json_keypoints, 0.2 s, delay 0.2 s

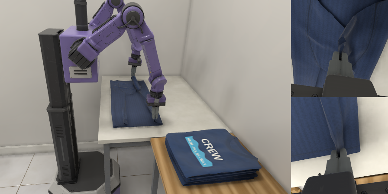R 431 -255 55, 0 0 -100, 100 -1 0, 5. L 363 254 115, -11 0 -99, 99 -1 -11, 3. Base. Camera 192 -1204 638, 17 88 -44, 99 -16 6
{"right": {"points": [430.1, -255.0, 174.7, 418.3, -255.3, 54.6, 443.0, -255.5, 54.7]}, "left": {"points": [376.9, 253.6, 233.9, 374.8, 253.5, 113.3, 351.7, 253.6, 116.0]}, "base": [0.0, 0.0, 0.000]}

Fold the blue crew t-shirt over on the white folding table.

{"right": {"points": [396.5, -255.0, 156.5, 387.0, -255.3, 36.4, 407.0, -255.6, 36.5]}, "left": {"points": [321.5, 252.8, 179.4, 313.7, 252.8, 59.0, 289.0, 252.9, 63.2]}}
